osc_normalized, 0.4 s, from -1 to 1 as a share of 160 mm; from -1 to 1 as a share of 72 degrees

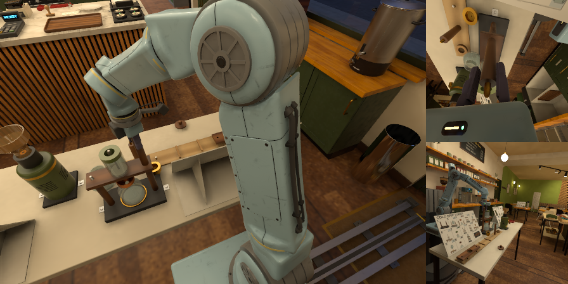R 443 203 273, -1 0 -100, -92 -38 1, 29. Base. Camera 13 155 697, 62 -26 -74, -38 -92 0

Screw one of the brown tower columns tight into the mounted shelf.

[0.006, -0.013, 0.002, -0.002, 0.000, 0.131, 0.99, 0.000, 0.000, 0.000]
